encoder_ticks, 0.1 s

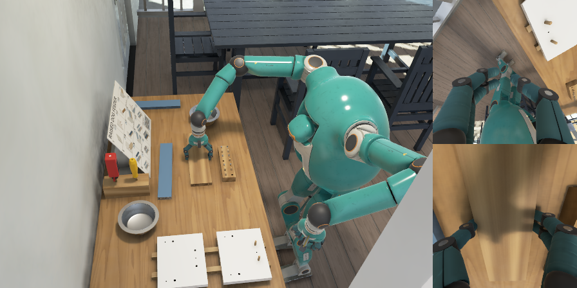R joints 96 39 -113 68 -70 54 45, 551 -174 18, 0 -1 -100, -100 4 0, 89, tips 0 -54 146, 12 52 147, -12 52 147. L joints 32 124 -48 118 -51 60 -42, 264 445 189, -10 -25 -96, 73 -68 10, 18, tips 0 18 145, 12 -17 147, -12 -17 146. Torso joints 474. Base. Camera 721 1074 1283, -15 -72 -68, -99 17 4
3145,2488,760,2825,1247,2662,2557,89,0,-54,146,12,52,147,-12,52,147,2410,3454,1502,3392,1468,2734,1565,18,0,18,145,12,-17,147,-12,-17,146,474,0,0,2048

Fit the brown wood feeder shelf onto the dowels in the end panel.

3144,2487,761,2820,1248,2664,2553,74,0,-10,138,12,14,142,-12,15,142,2409,3454,1502,3391,1468,2735,1565,18,0,18,145,12,-18,147,-12,-17,146,474,0,0,2048
